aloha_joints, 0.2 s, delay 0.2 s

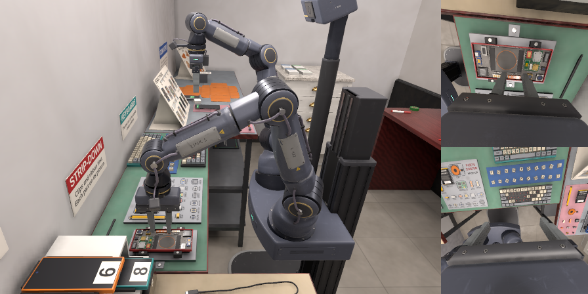R joints -12 11 16 63 -23 114 20, 395 -206 325, 0 0 -100, 0 -100 0, 110. L joints -20 25 -31 91 -8 64 85, 478 282 48, 0 0 -100, 100 -1 0, 34. Torso joints 373. Base. Camera 355 907 604, -5 -90 -44, -100 4 3
[-0.355, 0.443, -0.545, 1.590, -0.136, 1.116, 1.476, 0.31, -0.208, 0.199, 0.277, 1.093, -0.399, 1.995, 0.345, 1.00, 0.373, 0.000, 0.000, 0.000]

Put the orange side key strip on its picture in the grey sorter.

[-0.356, 0.447, -0.544, 1.595, -0.135, 1.107, 1.480, 0.31, -0.208, 0.199, 0.277, 1.093, -0.399, 1.995, 0.345, 1.00, 0.373, 0.000, 0.000, 0.000]
